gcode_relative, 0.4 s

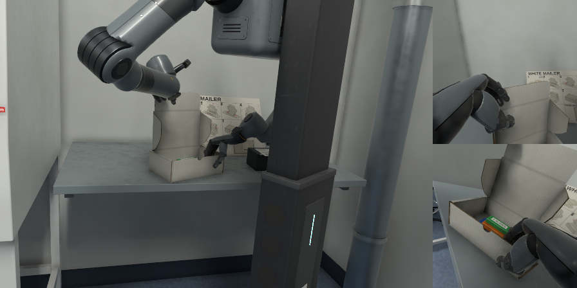R 320 -132 853, 12 25 -96, 99 3 13, 17, tips 17 30 123, 25 64 124, 6 65 124, -14 64 121. L 441 -7 1088, 15 -64 -75, -95 12 -29, 30, tips 16 -24 124, 26 -70 125, 6 -70 125, -15 -71 121. Base. Camera -541 841 1224, 64 -73 -22, -74 -67 8

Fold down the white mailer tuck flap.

T1 G91 G1 X0.0 Y0.0 Z0.0 A0.0 B0.0 C0.0 S10.0
T1 M100 (thumb) 0.5 3.2 0.0
T1 M100 (index) -0.2 -4.9 -0.2
T1 M100 (middle) 0.0 -5.2 0.3
T1 M100 (ring) 0.2 -2.4 0.0
T2 G91 G1 X41.1 Y-60.8 Z53.4 A11.5 B4.8 C2.2 S30.0
